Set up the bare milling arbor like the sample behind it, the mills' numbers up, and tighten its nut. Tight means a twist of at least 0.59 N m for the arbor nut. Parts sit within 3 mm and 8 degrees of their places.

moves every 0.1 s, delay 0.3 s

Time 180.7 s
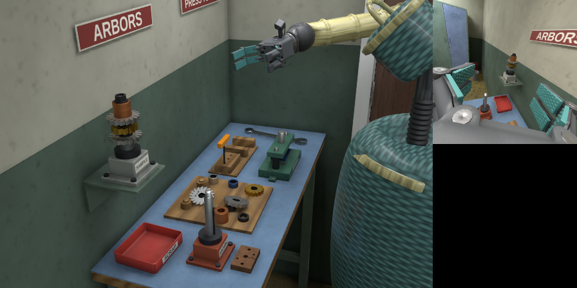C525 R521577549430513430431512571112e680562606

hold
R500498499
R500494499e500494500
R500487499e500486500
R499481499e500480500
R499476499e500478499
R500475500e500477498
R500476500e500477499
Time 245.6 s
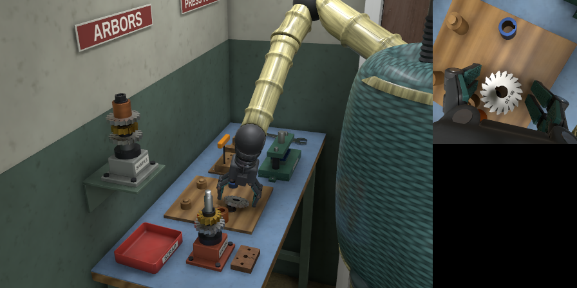C525 R512682547486596524597518486096e572546605

hold
hold
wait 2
R500488499500499500500
R499478498500497499500
R498476494500491499500
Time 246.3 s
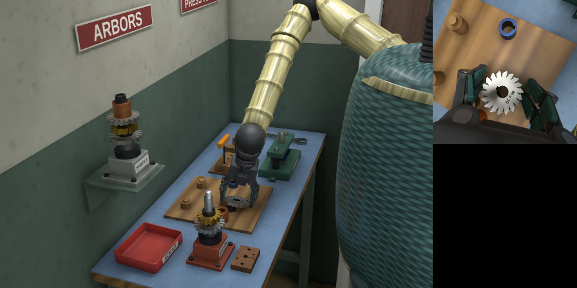C525 R512682547486596524597518486078e572545606

R497481490501485499500
R496485489502481499500
R495487489502481499500
R496487488502481499500
R496487488501481499500
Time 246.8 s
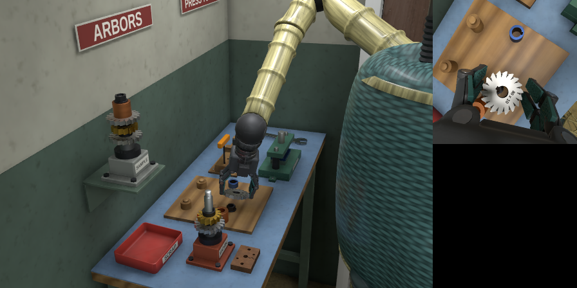C525 R511673545483596523599517502078e575539604

R496487488501481500500
R496487489501481500500
R496487489502481500500
R495487489502481500500
R496488488502481500500
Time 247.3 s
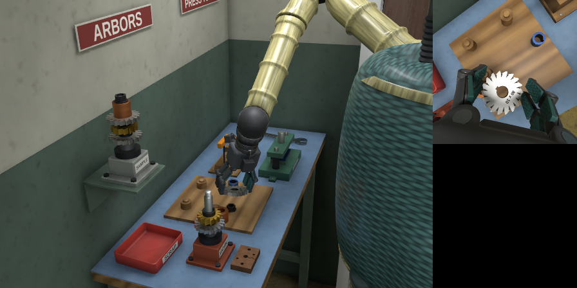C525 R509667538477596518591515537078e575532600

R496487488502481500500
R496487488502481500500
R496487488502481500500
R496488488501481500500
R496487488501481500500
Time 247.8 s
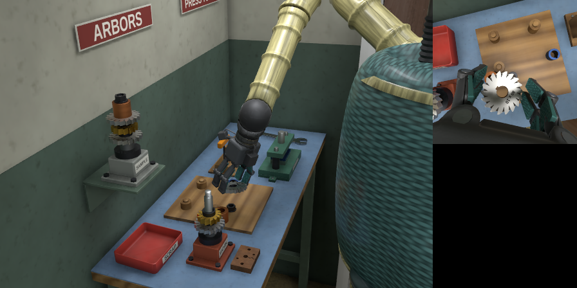C525 R506660533471595513572513568078e577526597

R497487489502481501500
R497487489502481501500
R496487488502481501500
R496487488501481501500
R496488488501481501500
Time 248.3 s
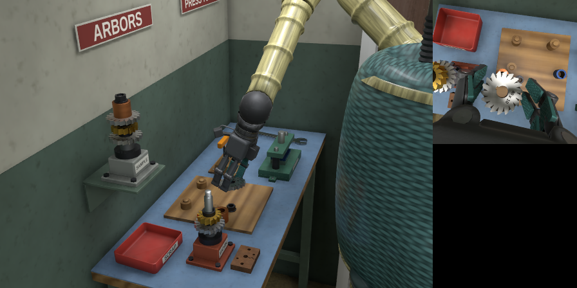C525 R504654526467594505544511589078e579521594

R496488489501481501500
R496487489501481501500
R496487489501481501500
R496487488501481502500
R496488488501481502500
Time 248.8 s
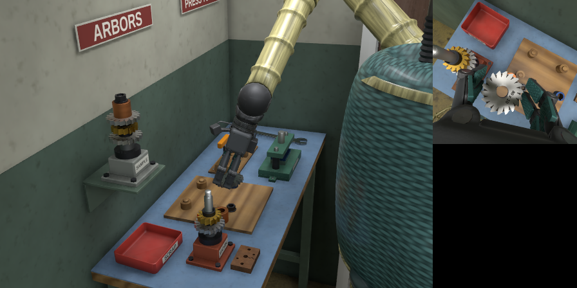C525 R502648520465594495509509599078e582517593

R497488488501481502500
R497488488501481501500
R496488488500481501500
R496489489500481502500
R496490488500481502500
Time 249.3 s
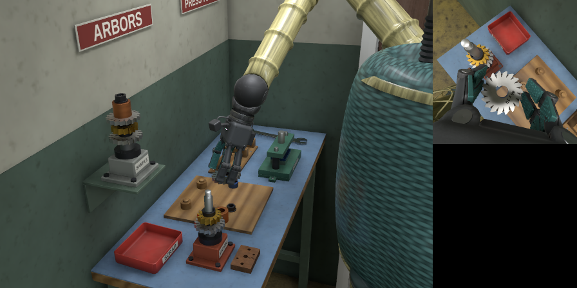C525 R500642514466593484474507596078e585516594

R496491487500481502500
R495491487500481502500
R495492487500481502500
R496493487500481502500
R496495486500481502500
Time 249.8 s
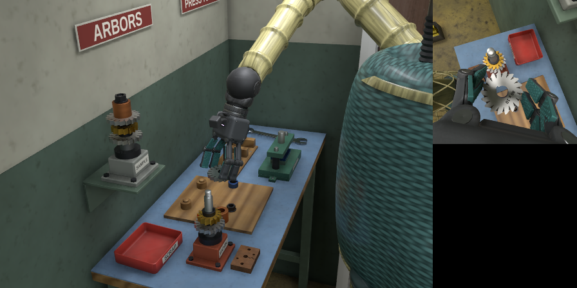C525 R498636507471592473441505581078e585524601

R496496485500481501500
R495497485499481501500
R495498485499481502500
R495500485499481502500
R495501484499481501500
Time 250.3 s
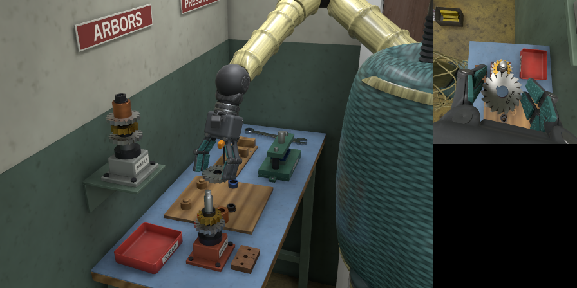C525 R496633500480591464417504555078e581536606

R495501483499481501500
R495501484499481501500
R495501486499483501500
R497500488499487501500
R498500491499491501500
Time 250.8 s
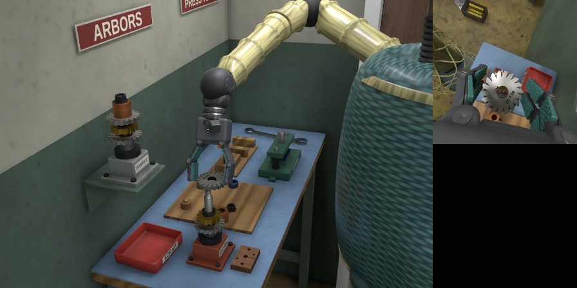C525 R493634491493590456402502519078e570553607

R499499495499495500500
hold
hold
hold
hold
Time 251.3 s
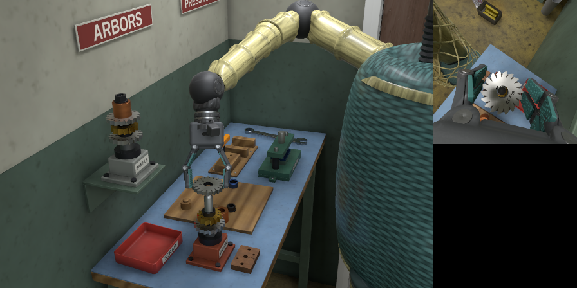C525 R492634487499589454400501504078e565559606

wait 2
R500507500501500500500
R500515500501499499500
R500520500
R500521500
R500522500
R501523500
